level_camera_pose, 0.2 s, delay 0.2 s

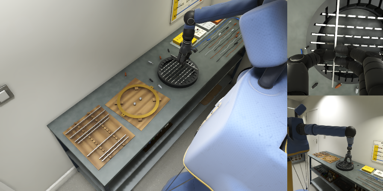R 298 1163 1227, 2 100 -2, -67 0 -74, 0, tips 0 -11 159, 15 9 161, -15 9 160. Camera 1233, 0 79 62, 100 0 0
R575791557502600498433500426000t500500500i500500500m500500500

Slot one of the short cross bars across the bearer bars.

R575791557502600499433500426000t500507495i500495497m500493496
